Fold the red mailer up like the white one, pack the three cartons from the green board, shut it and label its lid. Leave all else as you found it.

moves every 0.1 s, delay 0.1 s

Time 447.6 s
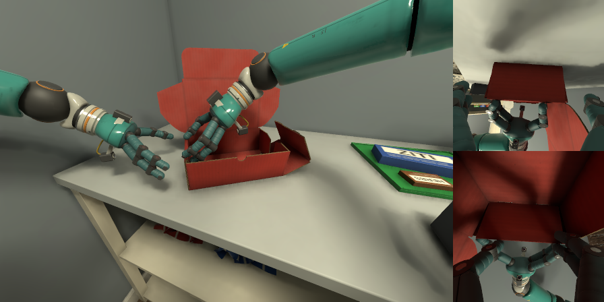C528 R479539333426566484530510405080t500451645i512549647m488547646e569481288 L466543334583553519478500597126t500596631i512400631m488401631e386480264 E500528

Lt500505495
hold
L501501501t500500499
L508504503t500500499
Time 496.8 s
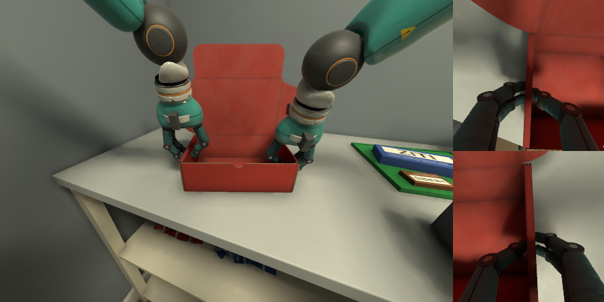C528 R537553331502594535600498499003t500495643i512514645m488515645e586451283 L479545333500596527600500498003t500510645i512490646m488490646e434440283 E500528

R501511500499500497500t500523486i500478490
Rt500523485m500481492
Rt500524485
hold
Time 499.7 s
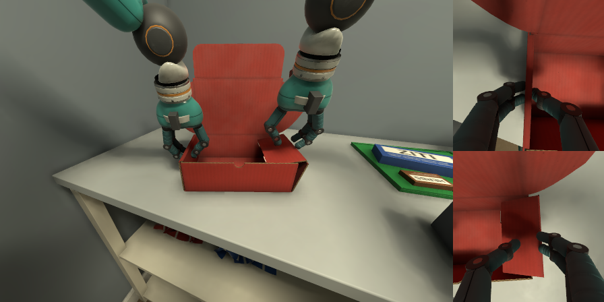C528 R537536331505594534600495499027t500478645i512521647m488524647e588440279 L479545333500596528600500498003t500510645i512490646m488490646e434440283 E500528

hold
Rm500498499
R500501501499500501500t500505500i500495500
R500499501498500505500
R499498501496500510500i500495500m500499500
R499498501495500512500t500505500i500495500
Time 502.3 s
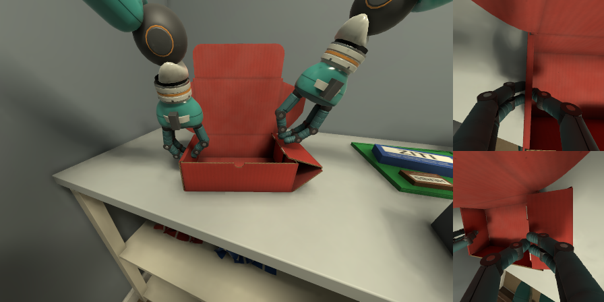C528 R535533332463592515593537497000t500494645i512505647m488506647e606451273 L479545333500596528600500498003t500510645i512490646m488490646e434440283 E500528

R504492501503500502500t500486501i500513501m500513501
R505489502504501503500t500477500i500519500m500522500
R506488502504501504500t500478500i500523500m500521500
R505490502503501504500i500517499
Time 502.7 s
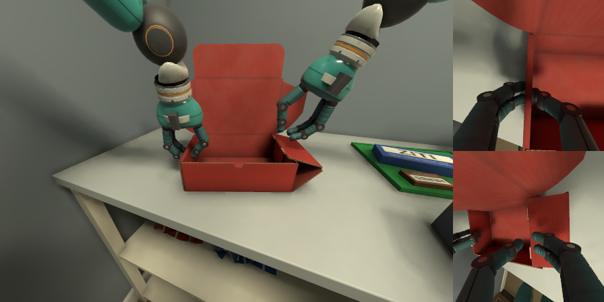C528 R537528332460589520591542498029t500475646i512520647m488523647e610450270 L479545333500596528600500498003t500510645i512490646m488490646e434440283 E500528

R505493502502501503500
R504495502502501502500
R502497501
R501498501501500501500
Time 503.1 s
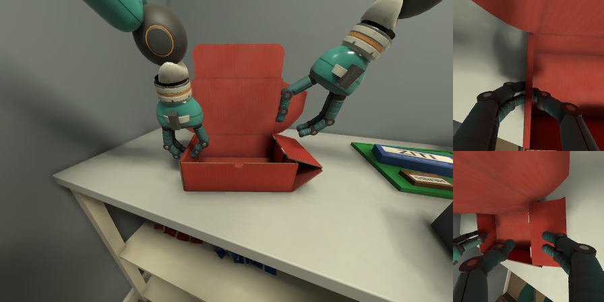C528 R539526333457587523589545498044t500469646i512530647m488530647e612449268 L479545333500596528600500498003t500510645i512490646m488490646e434440283 E500528

R501498501
R502498501
R502498501501500501500
R502499501
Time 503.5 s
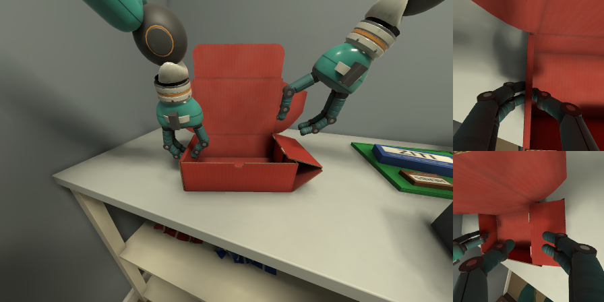C528 R540524333456586525589546499044t500469646i512530647m488530647e614449267 L479545333500596528600500498003t500510645i512490646m488490646e434440283 E500528

R502500501500500501500
R502499501500501501500
R502499501500501501500
R502500501501500501500
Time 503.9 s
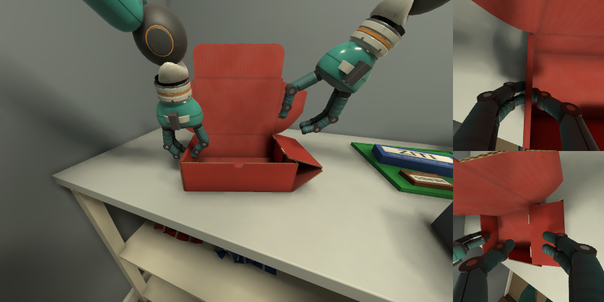C528 R540524333455586525588547498044t500469646i512530647m488530647e615449266 L479545333500596528600500498003t500510645i512490646m488490646e434440283 E500528

R502500501
R502500500500500501500
R502500501
R502501501500500501500
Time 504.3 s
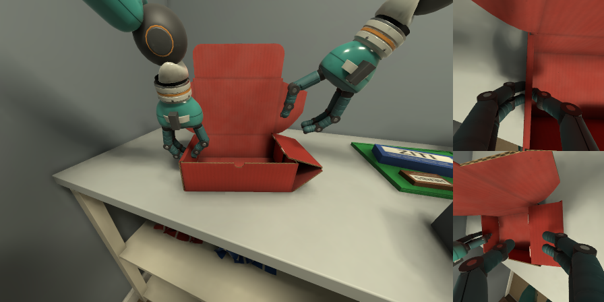C528 R541524333454585526588548499044t500469646i512530647m488530647e616450265 L479545333500596528600500498003t500510645i512490646m488490646e434440283 E500528

R501500501
R501500500500500501500
R502500501
R503501501500500501500
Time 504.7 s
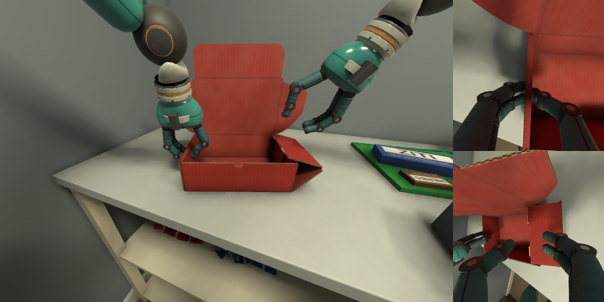C528 R542524333453584526587549499044t500469646i512530647m488530647e616450264 L479545333500596528600500498003t500510645i512490646m488490646e434440283 E500528

hold
R502501501500500501500
R502501501
R504502500500500502500
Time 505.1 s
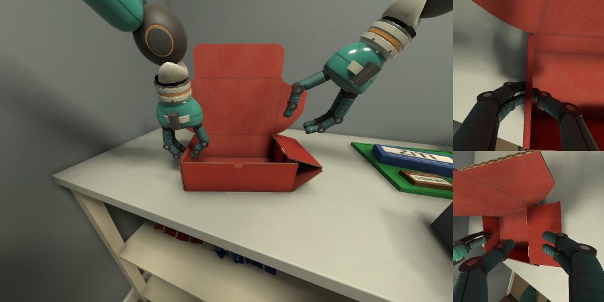C528 R543524333451583526586551499044t500469646i512530647m488530647e617451264 L479545333500596528600500498003t500510645i512490646m488490646e434440283 E500528

R505502500
R510504500500500504500
R516505501501500507500
R520506501500500508500
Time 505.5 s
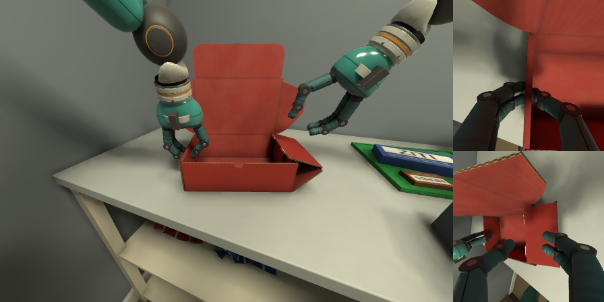C528 R546525333447581526584555499044t500469646i512530647m488530647e620453262 L479545333500596528600500498003t500510645i512490646m488490646e434440283 E500528

R520507500500500508500
R520507500500500508500
R520507500500500508500
R516506500500500507500
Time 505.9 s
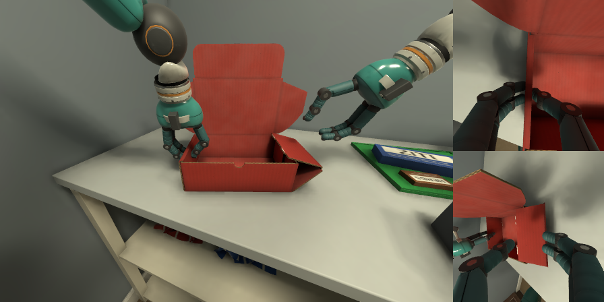C528 R556527333437573526575566499044t500469646i512530647m488530647e627461255 L479545333500596528600500498003t500510645i512490646m488490646e434440283 E500528

R512505500500500505500
R507503501500500503500
R504502501500500502500
R502502501
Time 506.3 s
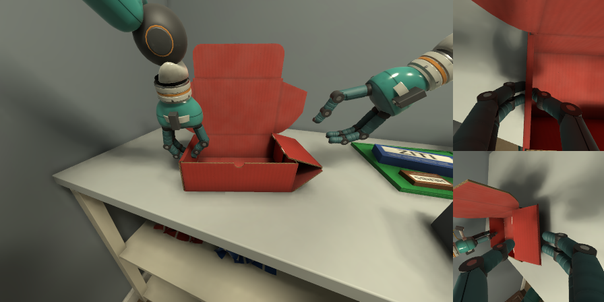C528 R559528333433569527571570499044t500469646i512530647m488530647e628464253 L479545333500596528600500498003t500510645i512490646m488490646e434440283 E500528

R503502500500500501500
R502502500500500502500
R503502501
R502502501500500501500
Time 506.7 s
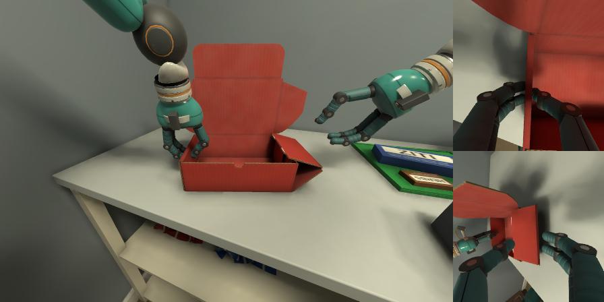C528 R561529333431567527570572499044t500469646i512530647m488530647e629465252 L479545333500596528600500498003t500510645i512490646m488490646e434440283 E500528

R501502500
R502503500500500501500
R502502501
R501502501500500501500
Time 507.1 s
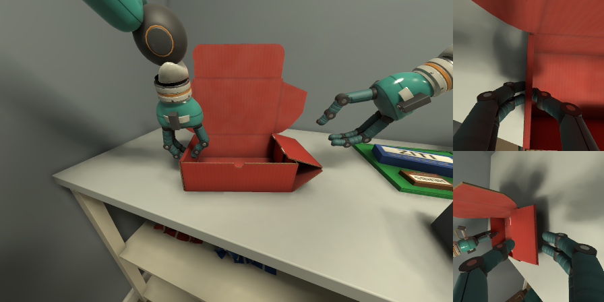C528 R561530333430566527569573499044t500469646i512530647m488530647e629466252 L479545333500596528600500498003t500510645i512490646m488490646e434440283 E500528

R500501501
hold
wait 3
R501501501
R502502501499500501500
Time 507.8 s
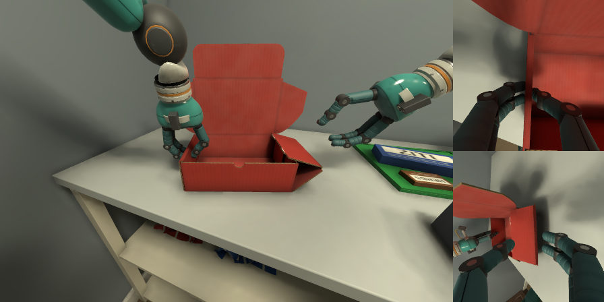C528 R562530333430566527568573500044t500469646i512530647m488530647e629467252 L479545333500596528600500498003t500510645i512490646m488490646e434440283 E500528

R502503500
R501504500500500501500
R501504500500500502500
R502504500
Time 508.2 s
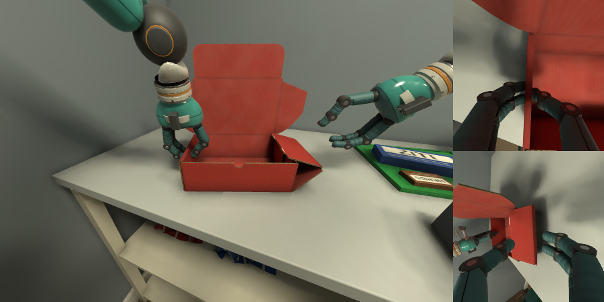C528 R562531333429565527567574499044t500469646i512530647m488530647e630468252 L479545333500596528600500498003t500510645i512490646m488490646e434440283 E500528

R502503501500500501500
R502503501500500501500
R501505501500500502500
R501505501
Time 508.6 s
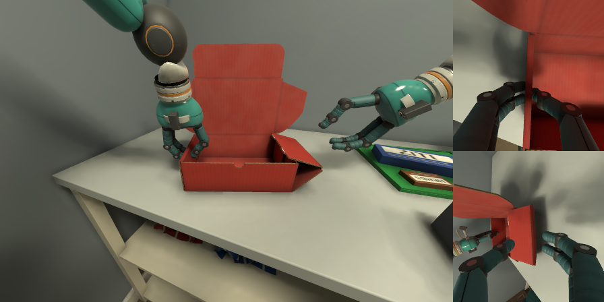C528 R563532333427563527565576499044t500469646i512530647m488530647e630470251 L479545333500596528600500498003t500510645i512490646m488490646e434440283 E500528

R501505500500500501500
R501505500500500501500e499501501
R500507501500500502500
R500509501500500503500
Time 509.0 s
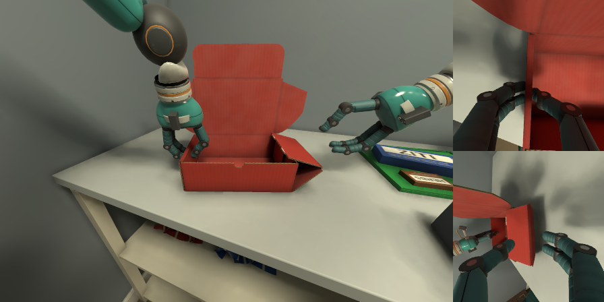C528 R563535333426562527564577499044t500469646i512530647m488530647e629471251 L479545333500596528600500498003t500510645i512490646m488490646e434440283 E500528

R500516500500500504500
R501518501500500505500
R501519501500500505500
R501518500500500504500
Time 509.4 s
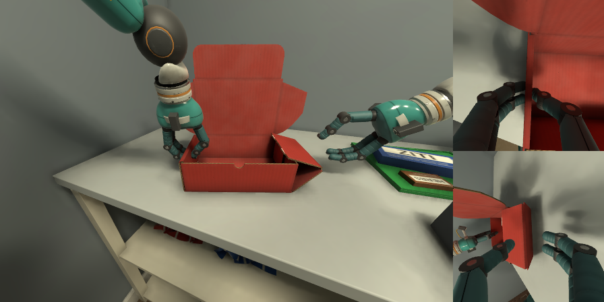C528 R564541333422557527559581499044t500469646i512530647m488530647e629479252 L479546333500596528600500498003t500510645i512490646m488490646e434440283 E500528

R500513500500500503500
R500508501500501502500
R500504501
R499503501500500501500
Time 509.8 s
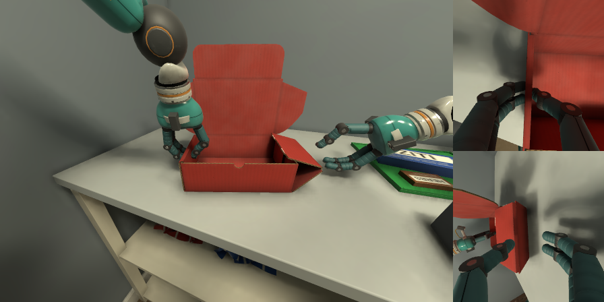C528 R564546333420553527555583499044t500469646i512530647m488530647e628482252 L479546333500596528600500498003t500510645i512490646m488490646e434440283 E500528

R499503501
R499503500
R499502500
R499502501500500501500
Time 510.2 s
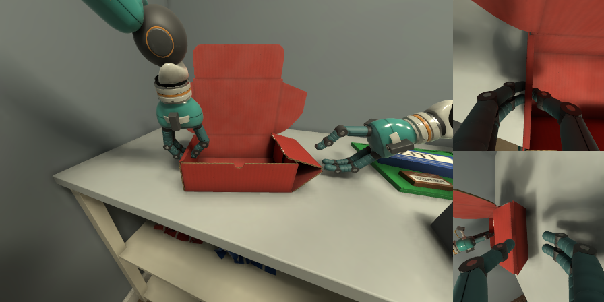C528 R563547333419553527554584499044t500469646i512530647m488530647e628484252 L479546333500596528600500498003t500510645i512490646m488490646e434440283 E500528

R499503501
hold
R499502501
R498502501
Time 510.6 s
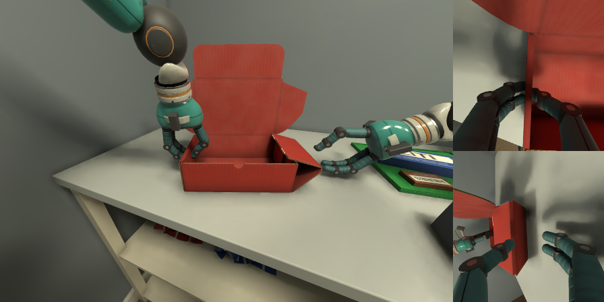C528 R563547333419552527554584500044t500469646i512530647m488530647e628485252 L479546333500596528600500498003t500510645i512490646m488490646e434440283 E500528

R497503500
R497502500500500501500
R496502501
R495501501
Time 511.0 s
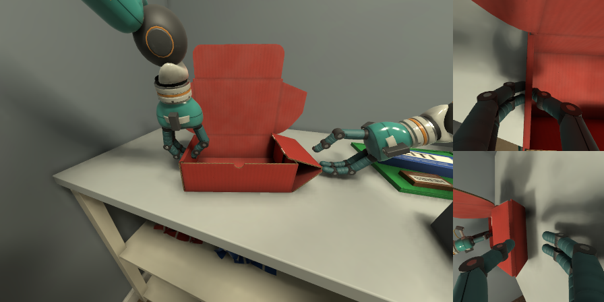C528 R562548333418551527553585499044t500469646i512530647m488530647e627486252 L479546333500596528600500498003t500510645i512490646m488490646e434440283 E500528

R492501501
R488501501
R485500501
R486498501
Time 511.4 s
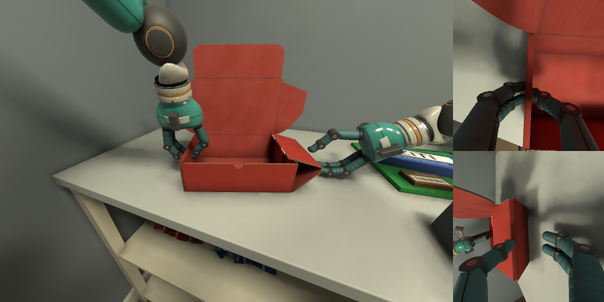C528 R558549333418551527553585499044t500469646i512530647m488530647e626486253 L479546333500596528600500498003t500510645i512490646m488490646e434440283 E500528

R489494500
R490490500
R489487501500500497500
R486485502500500493500
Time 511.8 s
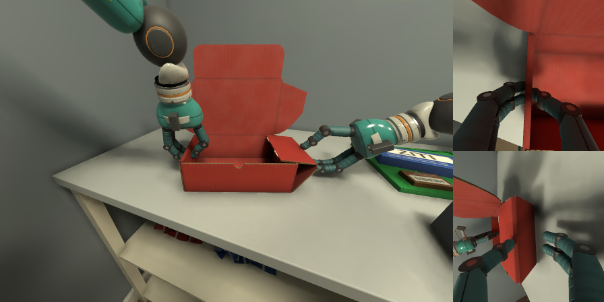C528 R553545333419551527553585499044t500469646i512530647m488530647e626483254 L479546333500596528600500498003t500510645i512490646m488490646e434440283 E500528

R482486501499500490500e494468514
R480489501499500487500e490464517
R479491501499500485500e486463520
R478494501500500484500e480462522
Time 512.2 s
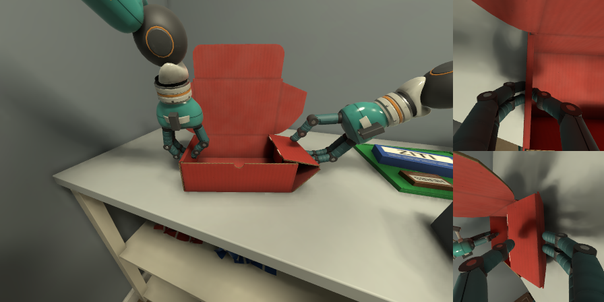C528 R546540333428565527567574499044t500469646i512530647m488530647e622468261 L479545333500596528600500498003t500510645i512490646m488490646e434440283 E500528

R480497501500500484500e475461522
R484496502500500485500e472462520 Lt500469480i500525487m500524487
R491499501499500490500
hold
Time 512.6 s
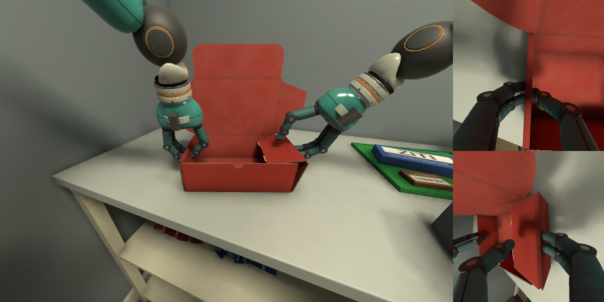C528 R539539333445579527582557499045t500469646i512530647m488531647e613454269 L479546333500596528600500498003t500510644i512490646m488490646e434440283 E500528

Rm500499499
hold
Rm500498499
hold
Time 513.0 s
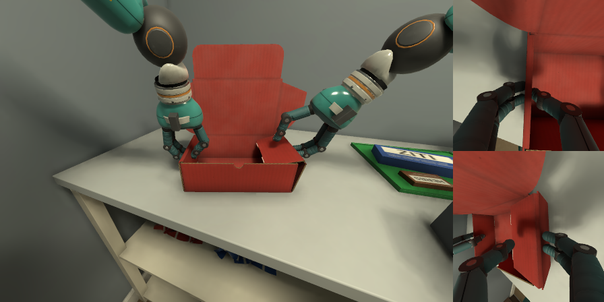C528 R539539333446580526583556499045t500469646i512530647m488531646e612454269 L479546333500596528600500498003t500510644i512490646m488490646e434440283 E500528

R500500501m500498500
hold
hold
R493500501500500493500m500498500
R489500501500500487500
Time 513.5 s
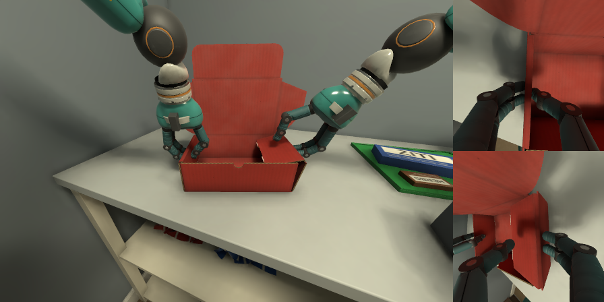C528 R538539333449582526585553499044t500469646i512530647m488531646e610452270 L479546333500596528600500498003t500510644i512490646m488490646e434440283 E500528

R491499501500500490500
Rm500497500
hold
hold
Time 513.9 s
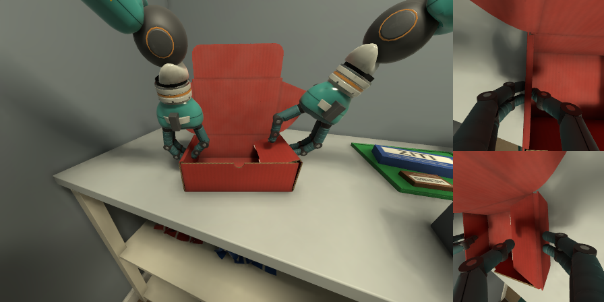C528 R537539333457586527589545499044t500469646i512530647m488530647e604446273 L479546333500596528600500498003t500510644i512490646m488490646e434440283 E500528

hold
hold
R499501499500500498500t500492500i500507500m500506500
R499503498499500496500t500487500i500512500m500513500
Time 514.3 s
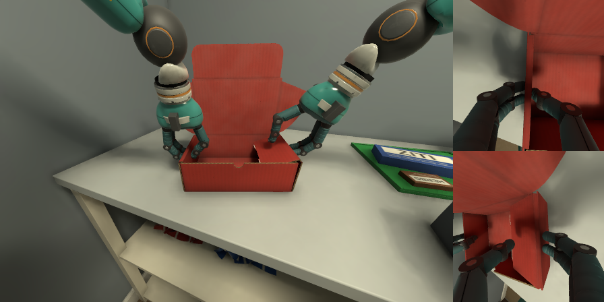C528 R537539333458587527590544499046t500468646i512531647m488531647e603445273 L479546333500596528600500498003t500510644i512490646m488490646e434440283 E500528

R498503497499500495500m500515500
R498503496500500495500t500493500m500513500
R499504496500500500500m500508499
R500506496500500505500i500501500m500501500
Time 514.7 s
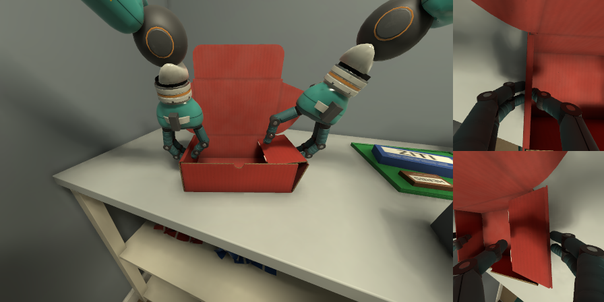C528 R536540332462589526592540499071t500457646i512543647m488546647e600443274 L479546333500596528600500498003t500510644i512490646m488490646e434440283 E500528

R501506496500501508500m500497500
R501505496500500509500m500495500
R499506496500500509500
R499506496500500509500i500499500
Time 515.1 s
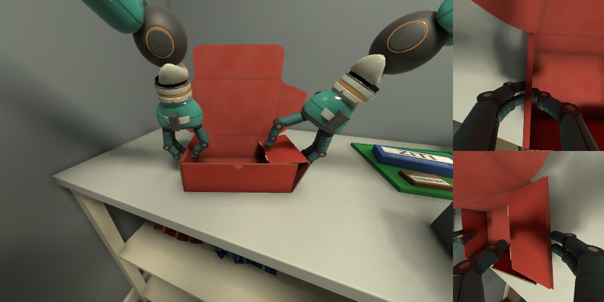C528 R536542330451583527586551498070t500456646i512543647m488544646e607450271 L479546333500596528600500498003t500510644i512490646m488490646e434440283 E500528

R497503498500500508500
R496502500500500508500m500497500
R494501501501500507500
R495501501500500507500
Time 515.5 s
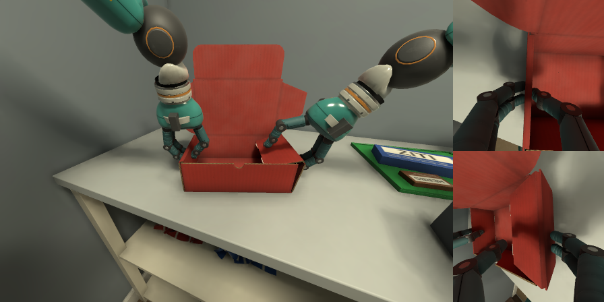C528 R534543329442577527580560499070t500456646i512543647m488544646e613457269 L479546333500596528600500498003t500510644i512490646m488490646e434440283 E500528

R496501501
Rm500497501
Rm500497501
hold
R498501500500500500500t500504500i500496500m500498500
R497503500501500496500t500505500i500495500m500499500
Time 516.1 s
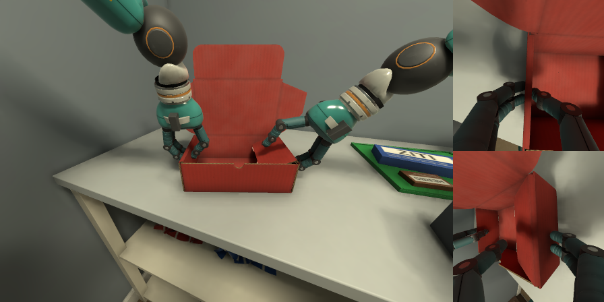C528 R534543329439575526577563499070t500456646i512543647m488543647e614460268 L479546333500596528600500498003t500510644i512490646m488490646e434440283 E500528

R496506500501500491500i500495500m500499500
R496506500500501488500t500505500i500495500m500501500
R496507500500501488500t500505500i500500501e462463518
R497507499501501489500t500505500i500501500e457464516
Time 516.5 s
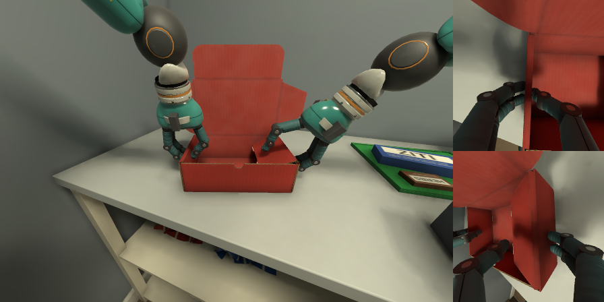C528 R533545329448581528584554499063t500461646i512539647m488543646e607451272 L479546333500596528600500498003t500510644i512490646m488490646e434440283 E500528

R499506498502501491500t500505500e458468512
R501502499502501491500t500505500e469477506
R502504499502501492500t500505500e483490504
R501504500503501492500t500505500i500499500e493498502
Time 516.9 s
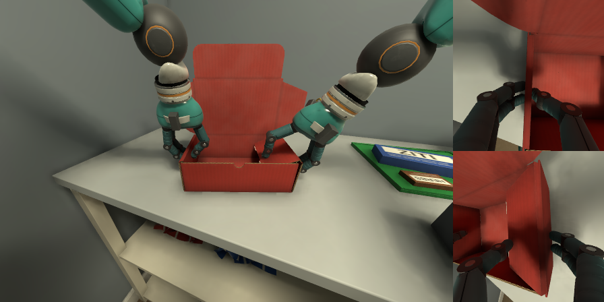C528 R534547328462587531592540499058t500468646i512541647m488544646e590438278 L479545333500596528600500498003t500510644i512490646m488490646e434440283 E500528

R501505500503502492500t500501500m500499500e498503502
R502504500503502493500t500506499i500496500m500495500
R503505500504502493500i500495500m500494500
R503505500504502493500
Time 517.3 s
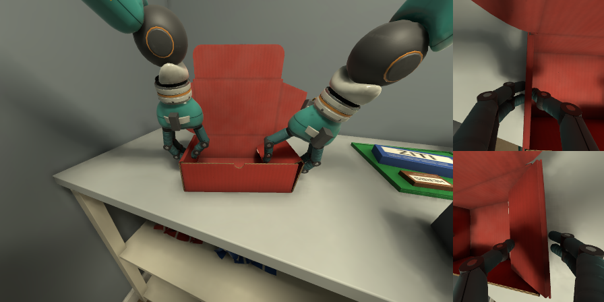C528 R534548328472589536595531499054t500470646i512539647m488542646e591440278 L479546333500596528600500498003t500510644i512490646m488490646e434440283 E500528

R504505500504501493500
R504505500504501494500t500506499
R504505500504502494500
R505505500504502494500t500508499i500497500m500497500
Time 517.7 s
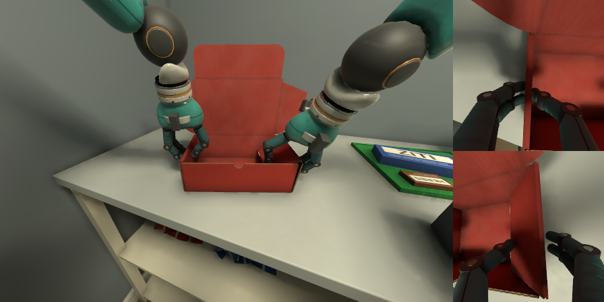C528 R535549328480588543597522499050t500470646i512536647m488539646e592444279 L479546333500596528600500498003t500510644i512490646m488490646e434440283 E500528

R505504500504501496500
R503502500504501497500t500507499i500496500m500496500
R504502500504501498500t500507498i500496499m500496499
R503503499504501498500t500507498i500495499m500495499e501505501
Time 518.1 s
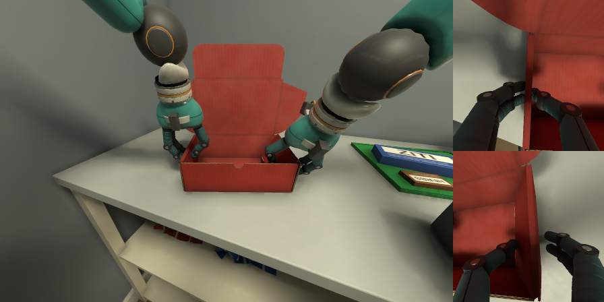C528 R536550328486586548599516498041t500476645i512533647m488536647e593446279 L479545333500596528600500498003t500510644i512490646m488490646e434440283 E500528

R503503499504501498500t500508498i500495499m500495499
R502502500503500498500t500508498i500495499m500495500
Rt500508498i500495499m500495500
Rt500508498i500494500m500494500
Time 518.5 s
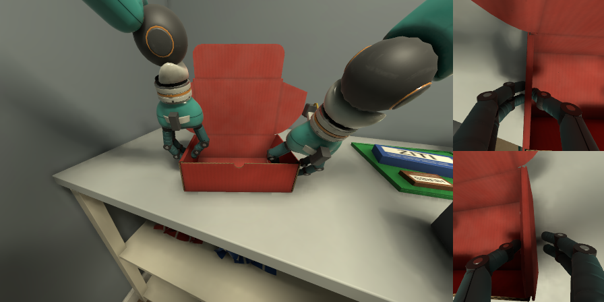C528 R538551328489584553599514499029t500482644i512527645m488530646e593448280 L479545333500596528600500498003t500510644i512490646m488490646e434440283 E500528

Rt500508498i500494500m500494500
Rt500509497i500494499m500494499
Rt500509498i500494499m500494499
Rt500509497i500493498m500493498
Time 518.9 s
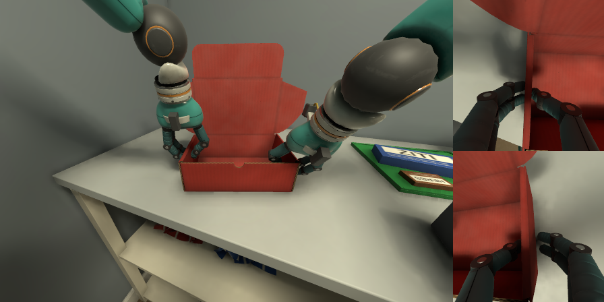C528 R538551328489584553599514499016t500489643i512521645m488524645e593448280 L479545332500596528600500498003t500510644i512490646m488490646e434440283 E500528

Rt500509497i500494499m500494499
Rt500509497i500494499m500494499
Rt500510496i500494499m500495499
R501500500t500511496i500493499m500494499
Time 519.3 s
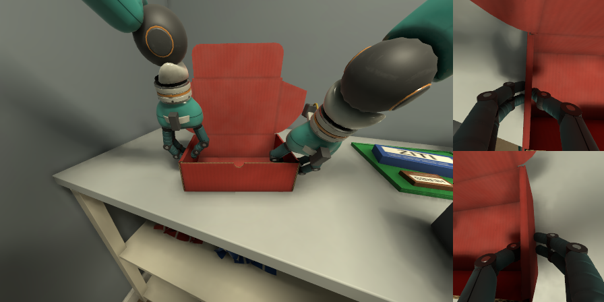C528 R537551328489584553599514499006t500493642i512515644m488518644e593448280 L479545332500596528600500498003t500510644i512490646m488490646e434440283 E500528

Rt500512495i500492498m500493498 L499506499t500484492i500513495m500513495
Rt500513494i500491497m500492498e504504499 L499505499t500501500i500501500m500501500
Rt500514493i500490497m500491498 L499503499t500501500i500499500m500499500
R501501501t500515492i500489496m500490497e506507499 L500502499t500502500i500497500m500497500
